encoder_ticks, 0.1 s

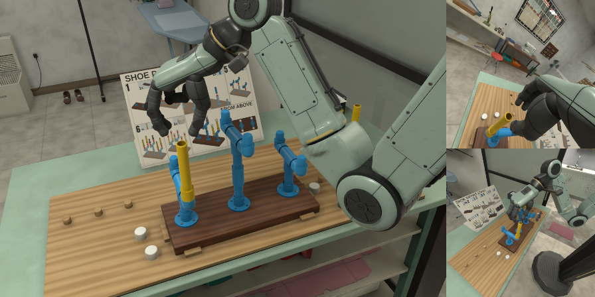R joints -17 14 127 24 -102 -24, 518 235 338, 8 7 -99, 59 80 11, 36, tips 20 29 149, 31 83 150, 8 83 150, -13 49 74. Torso joints 825. Base. Camera -80 436 695, 75 -37 -55, -47 -88 -6
1858,2202,3498,2318,884,1779,36,20,29,149,31,83,150,8,83,150,-13,49,74,825,0,0,2048

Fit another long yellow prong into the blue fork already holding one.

1927,2207,3505,2358,853,1755,37,20,28,148,31,84,150,8,85,150,-13,49,79,825,0,0,2048
